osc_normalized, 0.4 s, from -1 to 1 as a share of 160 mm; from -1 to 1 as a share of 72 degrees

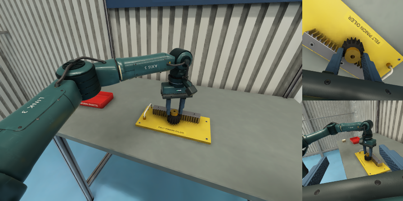R 367 -228 295, 28 96 -7, 96 -27 10, 110. L 554 80 71, 0 0 -100, -42 91 0, 40. Base. Camera 114 29 383, 81 28 -52, 32 -95 0

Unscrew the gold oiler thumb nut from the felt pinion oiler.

[0.000, 0.000, 0.000, 0.000, 0.000, 0.000, -1.00, 0.000, 0.002, -0.003, 0.000, -0.004, -0.536, 0.59, 0.000, 0.000, 0.000]
